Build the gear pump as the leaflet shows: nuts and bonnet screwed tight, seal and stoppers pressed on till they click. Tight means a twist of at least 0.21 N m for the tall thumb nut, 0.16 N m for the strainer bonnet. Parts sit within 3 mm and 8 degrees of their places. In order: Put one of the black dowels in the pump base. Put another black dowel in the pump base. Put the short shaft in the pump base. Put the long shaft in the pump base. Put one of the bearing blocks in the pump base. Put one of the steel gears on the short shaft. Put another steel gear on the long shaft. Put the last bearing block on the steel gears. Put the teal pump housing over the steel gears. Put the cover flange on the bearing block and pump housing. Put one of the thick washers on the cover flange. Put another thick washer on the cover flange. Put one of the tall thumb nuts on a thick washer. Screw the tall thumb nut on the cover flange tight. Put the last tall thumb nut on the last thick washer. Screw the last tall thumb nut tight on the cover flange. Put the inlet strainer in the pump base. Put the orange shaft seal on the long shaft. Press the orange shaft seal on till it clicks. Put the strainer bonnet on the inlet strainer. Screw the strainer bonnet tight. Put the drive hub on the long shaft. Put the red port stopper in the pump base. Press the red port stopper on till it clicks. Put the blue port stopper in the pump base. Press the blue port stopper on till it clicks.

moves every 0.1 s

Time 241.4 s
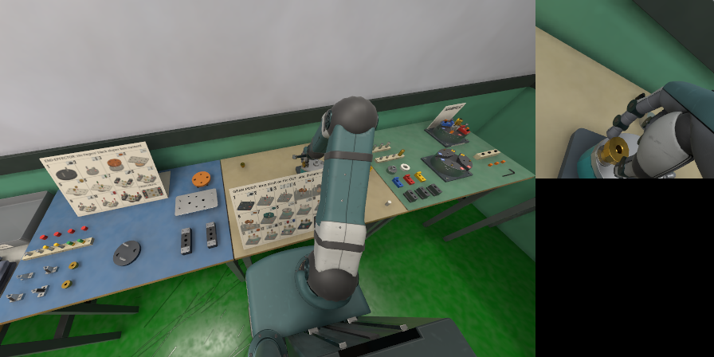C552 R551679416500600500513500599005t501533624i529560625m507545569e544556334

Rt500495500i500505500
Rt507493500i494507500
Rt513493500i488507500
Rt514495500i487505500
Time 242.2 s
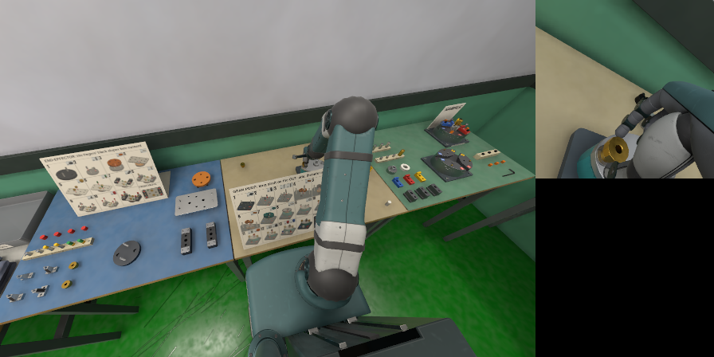C553 R551678416500600500513500599017t512524624i518569625m506544572e544556334

R500501499i498501500
Ri499500500m500500501
R500501499
hold
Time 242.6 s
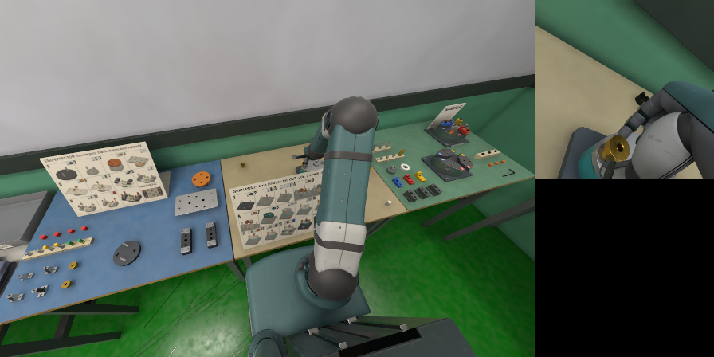C553 R551679416500600500513500599018t515524624i515571625m506544574e544556335

hold
Rt500504500i500497500
Rt500505500i500495500
Rt500505500i500495500
Rt500505500i500495500
Rt500502499i500497499
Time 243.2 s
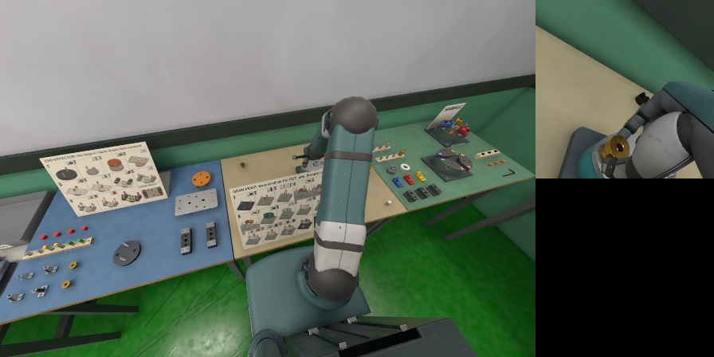C553 R551679416500600500513500599012t515528624i515567625m506544573e544556335

Rt501508498i501491498m500500498
Rt501514496i502486496m500500497
Rt501515495i502484495m500500497
Rt501516495i502484495m500500497
Rm500500497
Rt501514496i502486496m500500497
Rt501509498i502491498m500500497
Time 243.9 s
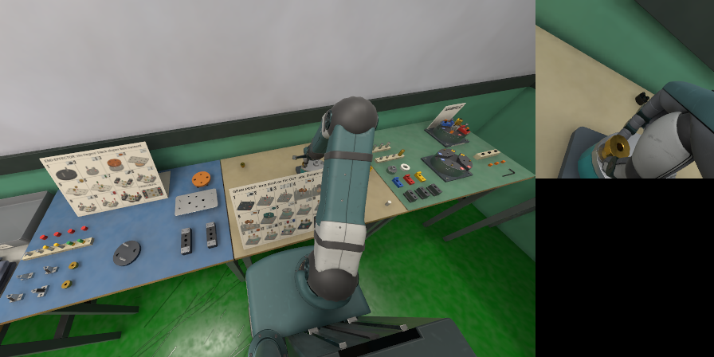C553 R551679416500600500513500599011t515529624i515566625m506544568e544556335

Rt500507499i501493499m500500497
Rm500500497
Rm500500497
Ri501492498m500501498
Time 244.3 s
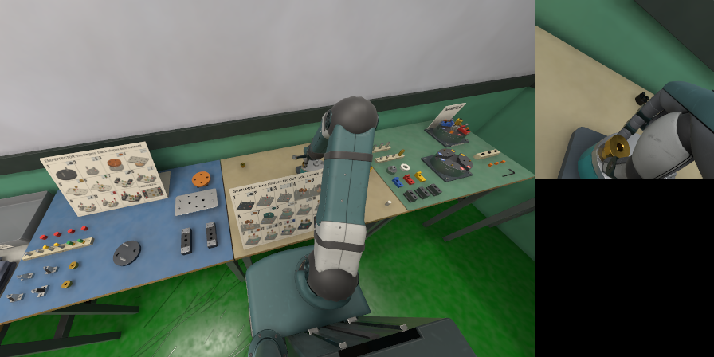C553 R551679416500600500513500599012t515528624i515567626m506544564e544556335

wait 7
Rt501511497i502489497m500500501
Rt500498500i500502500m500500502
Rt499495500i501505500m500500503
Rt494496500i506504500m500500503
Rt488500500i512499500
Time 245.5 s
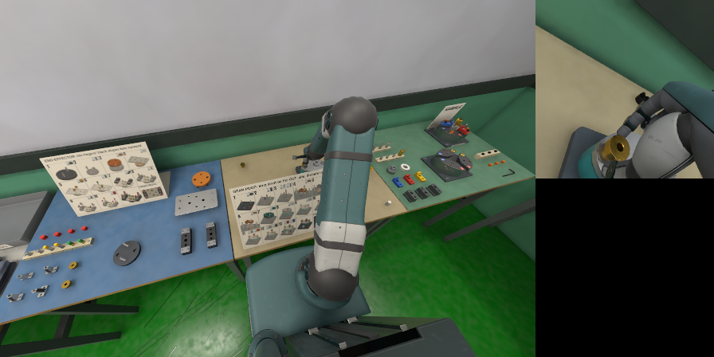C553 R551679416500600500513500599018t511524625i519571626m506545567e544556335

Rt484506500i514494500m500500502
Rt488509500i511492500
Rt497510500i504491499m500500502
Rt507514499i496487497
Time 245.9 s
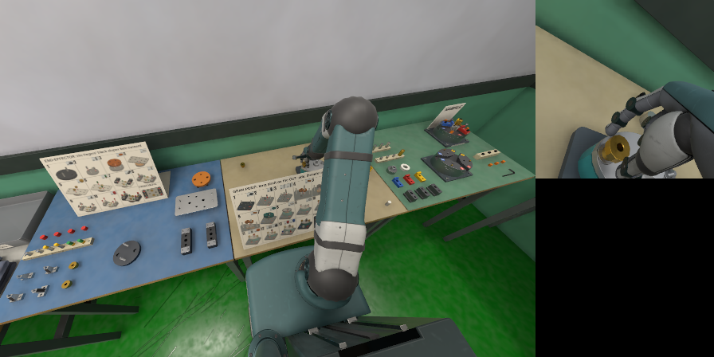C553 R551679416500600500513500599004t499534625i531561625m506545569e544556335

Rt513516498i492484495
Rt514510499i493488496
Rm500500501
Rt513509498i493489496
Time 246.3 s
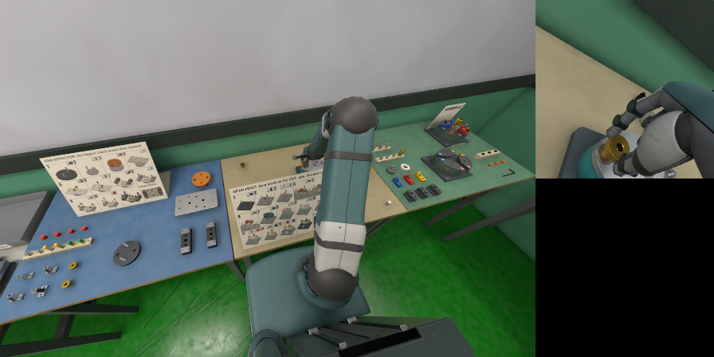C553 R551679416500600500513500599003t503534625i528560625m506545570e544556335

Rt513511497i493489495
Rt514512496i493488495
Ri494487495
Rt513515495i494486495
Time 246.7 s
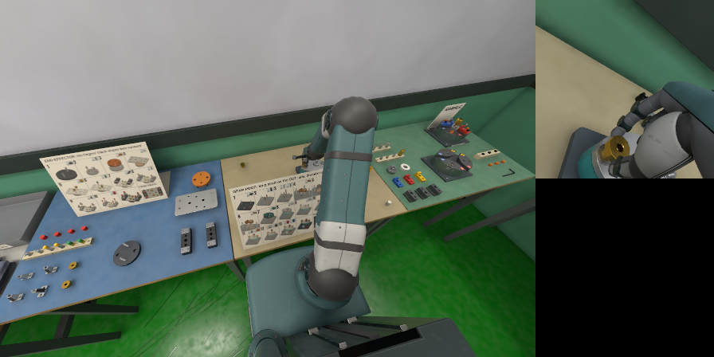C553 R551679416500600500513500599009t508530625i522564626m506545570e544556335

Rt513516495i495486495
Rt511517494i496485495
Rt504499500i496502500
Rt501496499i498505500
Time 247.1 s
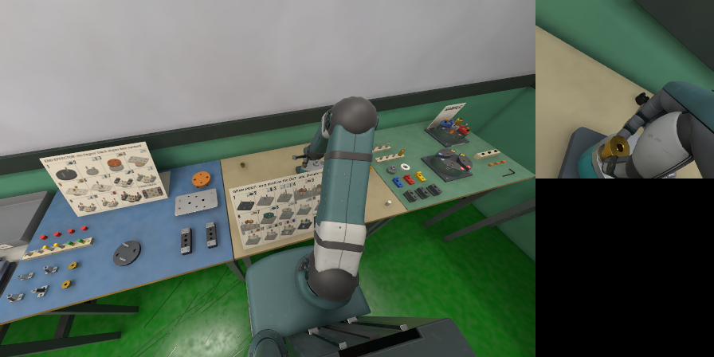C553 R551679416500600500513500599013t515528625i515567626m506545570e544556335

Rt500495500i500505500
Rt497497500i504503500
Rt490500500i509500500
Rt485505500i514495500
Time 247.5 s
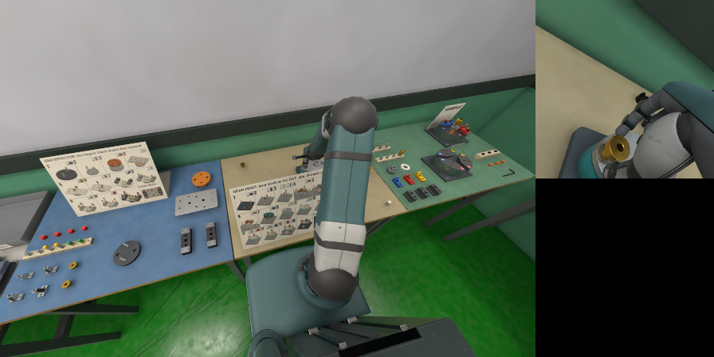C553 R551679416500600500513500599017t508525625i522570626m506545570e544556335

Rt485508500i513493500
Rt493509500i507492500
Rt504512499i499489498
Rt512516499i493484496
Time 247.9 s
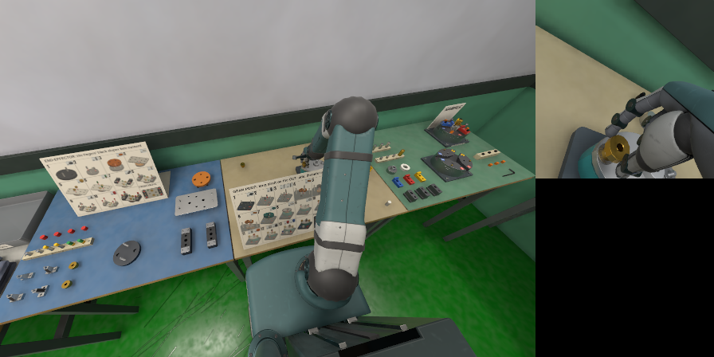C553 R551679416500600500513500599002t500535625i530560625m506545570e544556335

Rt512515498i492485495
Rt513509499i493489496
Rt514509499
Rt514510497i493489495
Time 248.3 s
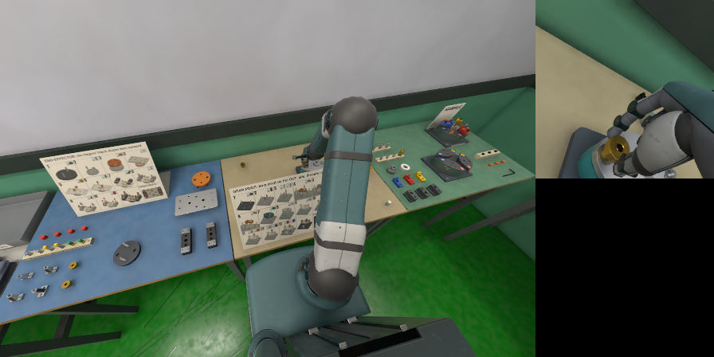C553 R551679416500600500513500599004t503533625i527561626m506545570e544556335

Rt514511497
Rt514513496i494488495
Rt513514495i494487495
Rt513515495
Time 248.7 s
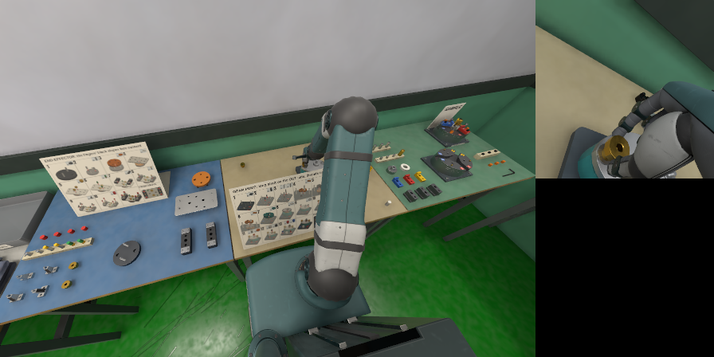C553 R551679416500600500513500599010t510530625i520565626m506545570e544556335

Rt511516494i496485495
Rt509517494
Rt502497500i497503500
Rt501495500i499506500
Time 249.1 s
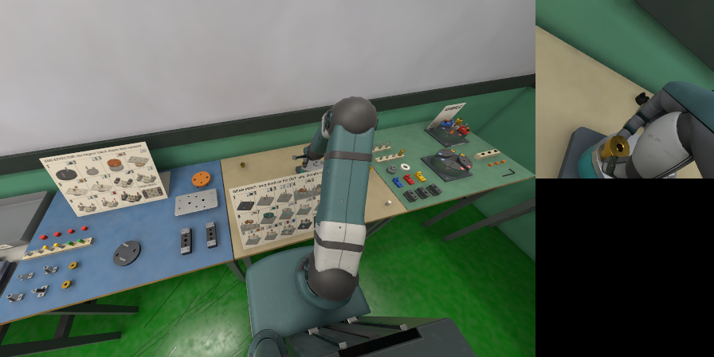C553 R551679416500600500513500599013t515528625i515567626m506545571e544556335

Rt498495500i501505500
Rt492498500i507502500
Rt487503500i513497500
Rt485507500i515493500
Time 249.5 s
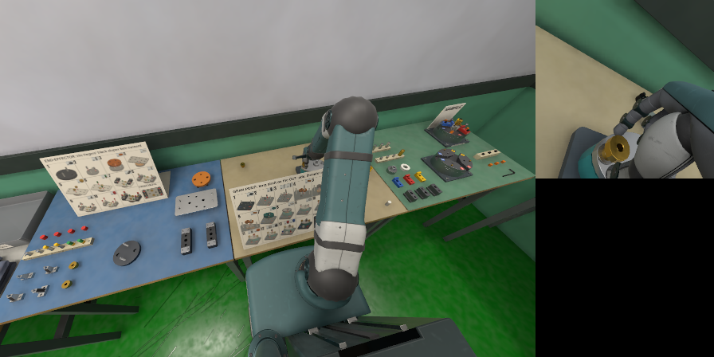C553 R551679416500600500513500599016t505526625i525569626m506545571e544556335

Rt490509500i510492500
Rt499511500i502490499
Rt508515499i494486497
Rt513516498i492484495
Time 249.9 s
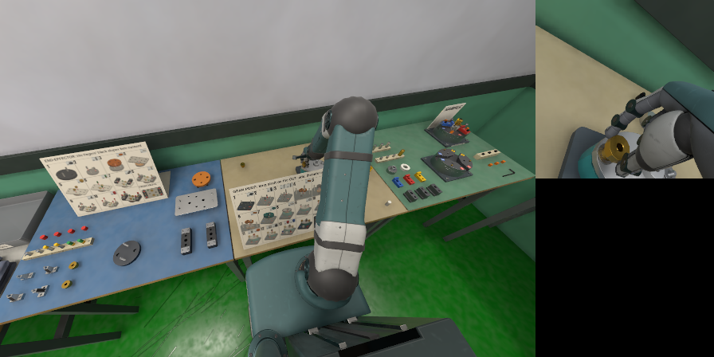C553 R551679416500600500513500599001t500536625i530559625m506545571e544556335

Rt514510499i493489496
hold
Rt514509498i493489495
Rt514511497i493488495
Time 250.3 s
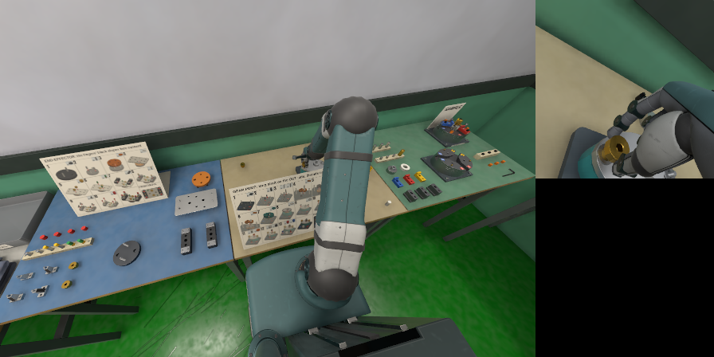C553 R551679416500600500513500599005t504533625i527561626m506545571e544556335

Rt514512496i493488495
Rt514514495i494487494
Ri495486495
Rt511516495i495485495
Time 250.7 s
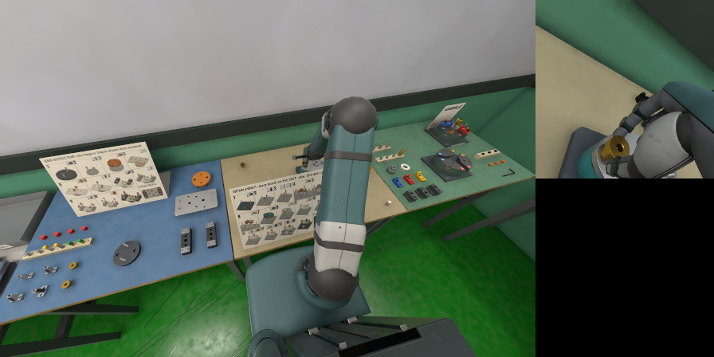C553 R551679416500600500513500599010t511529625i519565626m506545571e544556335

Rt510517494
Rt503498500i497502500
Rt501495500i500505500
Rt499495500i500505500
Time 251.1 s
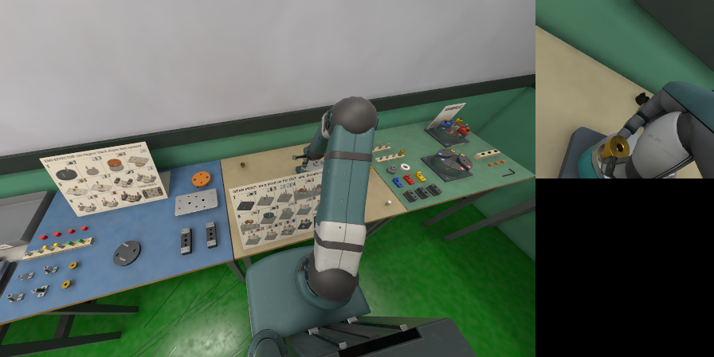C553 R551679416500600500513500599015t515526625i515569626m506545571e544556335

Rt495497500i505503500
Rt489501500i511499500
Rt485506500i515495500
Rt486508499i513493499
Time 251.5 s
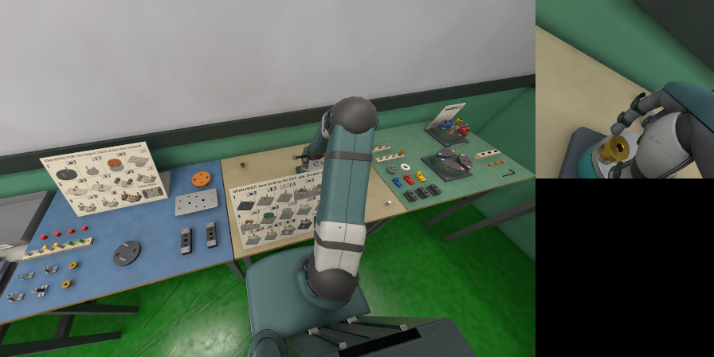C553 R551679416500600500513500599014t502527625i528567626m506545571e544556335

Rt495510499i505491499
Rt505513499i497488498
Rt512516498i492484496
Rt514510500i493488497
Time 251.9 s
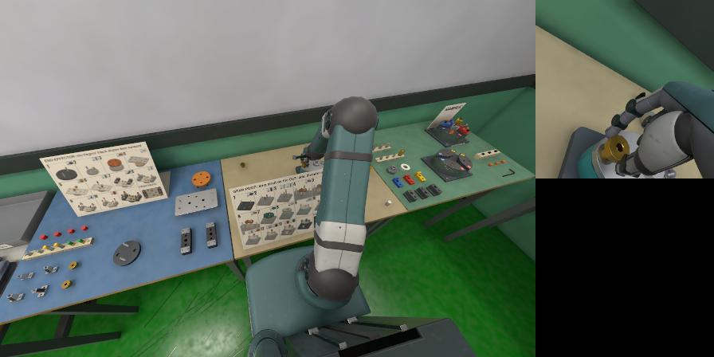C552 R551679416500600500513500599001t501536624i530559625m506545571e544556335

Rt513509499i493489496
Rt513509499
Rt513511497i493489495
Rt513512496i493488495
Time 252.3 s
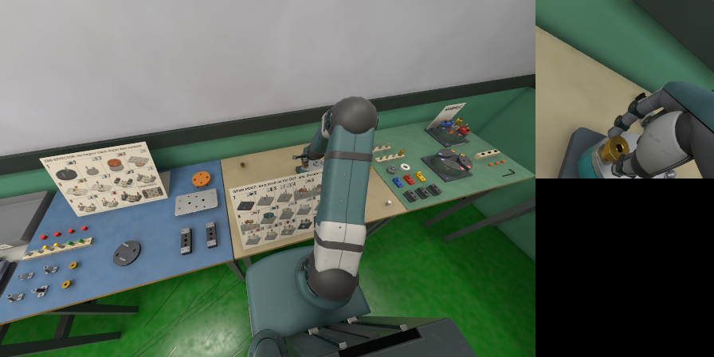C553 R551679416500600500513500599005t505533625i526562626m506545571e544556334

Rt513513495i493488494
Rt513514495i494486495
Rt512516495i495485495
Ri497485495
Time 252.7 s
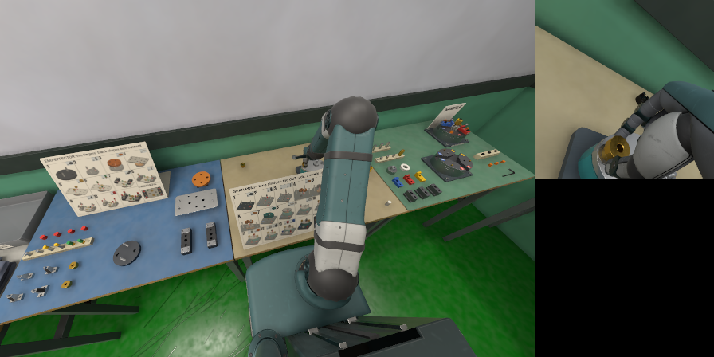C553 R551679416500600500513500599010t512529625i517565626m506545571e544556335

Rt504499500i497501500
Rt502496500i499504500
Rt501495499i499506500
Rt498496500i502504500
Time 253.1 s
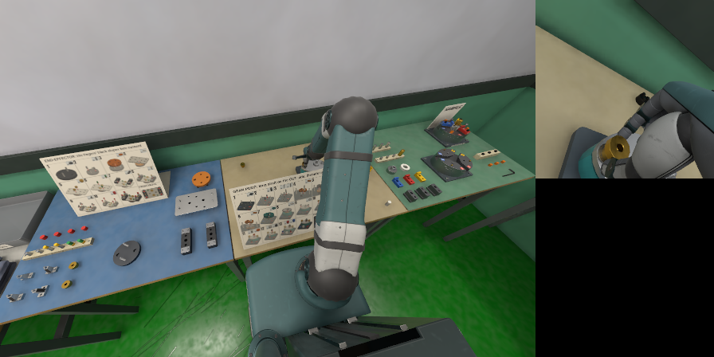C552 R551679416500600500513500599017t514525625i515570626m506545571e544556335

Rt491499500i508501500
Rt486504500i514496500
Rt485508500i515492500
Rt491509500i509492500
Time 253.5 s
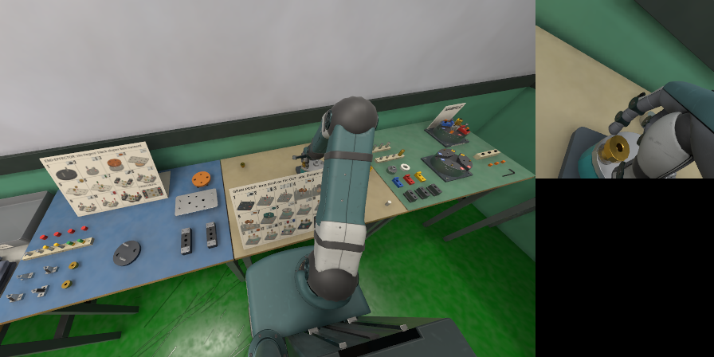C553 R551679416500600500513500599011t499529625i531566626m506545571e544556335

Rt501512499i500489498
Rt510515499i493485496
Rt513516498i491484495
Rt514509499i493489496
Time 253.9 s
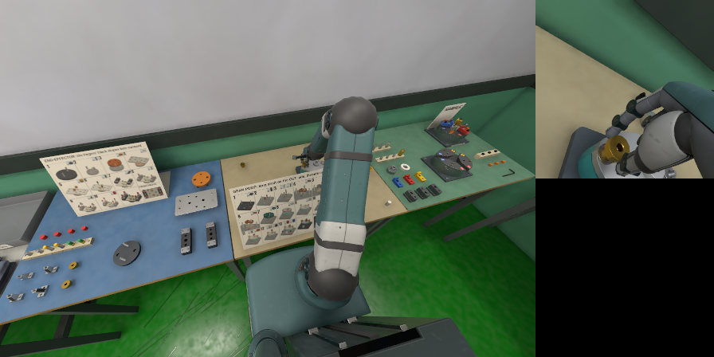C552 R551679416500600500513500599001t500536625i529560626m506545571e544556335

Rt514509499
Rt514509498i494489495
Rt514511497i494488495
Rt514512496i493488495
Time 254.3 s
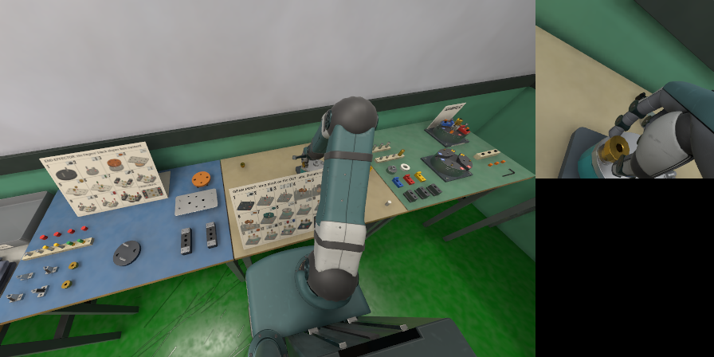C553 R551679416500600500513500599006t504533625i525562626m506545571e544556335

Rt514513495i493487495
Rt514514495i494486495
Rt513516495i496485495
hold
